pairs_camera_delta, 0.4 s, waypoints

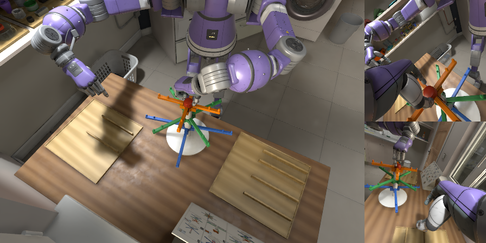R -297 -117 774, 26 43 86, 63 60 -49, 29, tips 15 16 125, 15 77 125, 6 43 74, -10 40 66. L 21 -82 768, 1 52 86, 76 55 -34, 25, tips 15 -19 124, 15 -74 126, 6 -44 74, -10 -40 66. Base. Camera 918, -1 -51 -86

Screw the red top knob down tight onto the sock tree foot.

R: position x=+0 y=+0 z=+0 grip=+1 thumb thumb_x=+0 thumb_y=+0 thumb_z=+0 index index_x=+0 index_y=+1 index_z=+0 middle middle_x=+0 middle_y=+1 middle_z=+0 ring ring_x=+0 ring_y=+0 ring_z=+0 | L: position x=+1 y=+0 z=-1 rotation rx=-0.2 ry=-19.9 rz=-33.4 grip=+1 thumb thumb_x=+0 thumb_y=+0 thumb_z=+0 index index_x=+0 index_y=+0 index_z=+0 middle middle_x=+0 middle_y=+0 middle_z=+0 ring ring_x=+0 ring_y=+0 ring_z=+0
